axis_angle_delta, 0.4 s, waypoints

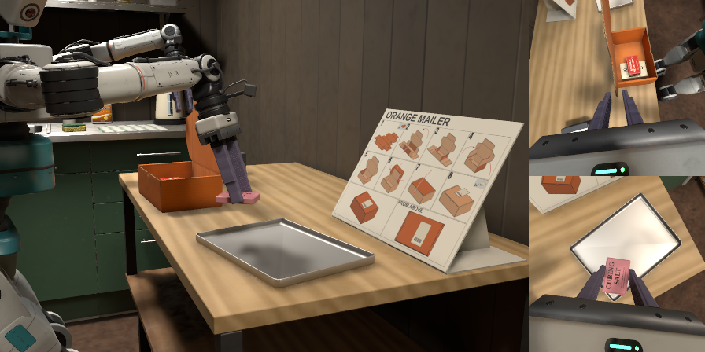R 415 -497 928, 21 -23 -95, -73 -68 0, 54. L 574 133 1065, -6 -47 -88, -99 11 1, 27. Base. Camera -113 -1413 1169, 53 83 -19, 84 -54 0

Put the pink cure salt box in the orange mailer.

right position: 1.5 14.4 0.8; rotation: 0.03 0.02 1.00 15.9; gripper: 4.5
left position: 0.0 0.0 0.0
base: 0.0 0.0 0.0
